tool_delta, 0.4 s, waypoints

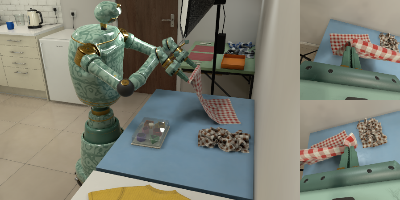R 190 589 1513, 75 62 -24, -30 0 -95, 2. L 265 589 1736, 75 61 -25, -31 0 -95, 2. Base. Camera 1638, -1 43 90, 100 2 0

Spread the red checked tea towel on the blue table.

R566500472500515499501 L567500472500515499498 B500500500
